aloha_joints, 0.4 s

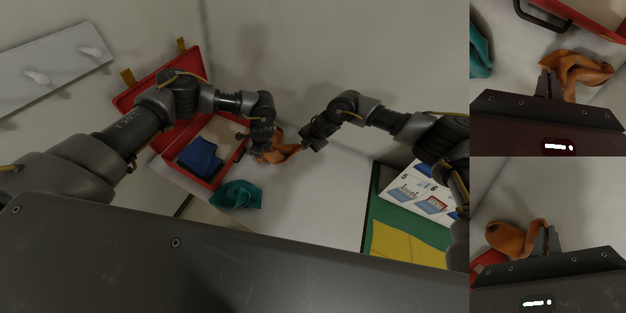R joints 77 30 -93 86 -71 -23 10, 599 -232 902, 25 -1 -97, -71 -68 -17, 6. L joints 81 -2 -102 80 -70 -19 66, 530 -29 902, 21 -8 -98, 94 -25 22, 4. Torso joints 822. Base. Head 10 58. Camera 119 12 1503, 52 9 -85, 17 -98 0
[1.408, -0.035, -1.789, 1.404, -1.227, -0.323, 1.160, 0.04, 1.339, 0.522, -1.624, 1.503, -1.245, -0.402, 0.178, 0.06, 0.822, 0.000, 0.000, 0.000, 0.175, 1.013]

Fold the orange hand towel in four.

[1.500, -0.048, -1.823, 1.569, -1.233, -0.397, 1.386, 0.02, 1.414, 0.656, -1.675, 1.791, -1.253, -0.475, 0.597, 0.07, 0.822, 0.000, 0.000, 0.000, 0.175, 1.013]
